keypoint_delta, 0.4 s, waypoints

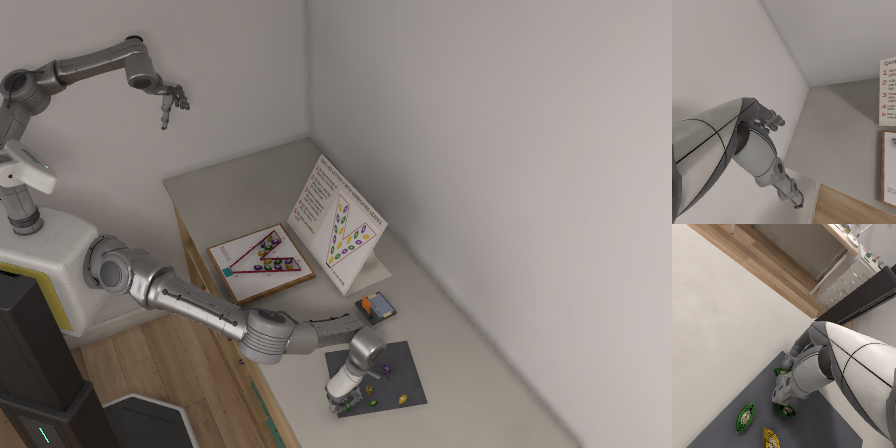R 54 1536 904, 20 98 9, -88 21 -43, 2, tips 18 38 122, 19 64 124, 7 47 78, -10 44 69. L -490 1054 1631, 0 100 0, -29 0 -96, 104, tips 9 10 133, 25 -112 135, 6 -113 135, -11 -113 131. Base. Camera 1547, 1 68 73, 100 -1 0

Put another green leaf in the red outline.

R500485501495501497503499501t500503499i500497499m500500497r500500497 L500500500500499500500499500 B500500500
